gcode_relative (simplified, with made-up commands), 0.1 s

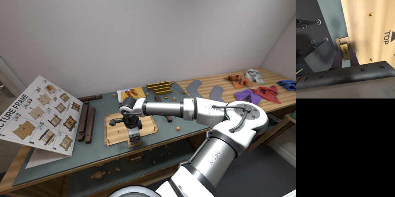R 579 -48 897, -1 -1 -100, 100 0 -1, 21. Base. Camera 252 -25 1430, 74 -23 -64, -30 -96 0

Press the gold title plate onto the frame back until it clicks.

G91 G1 X0.3 Y0.1 Z-0.2 A0.0 B0.0 C0.0 S0.0
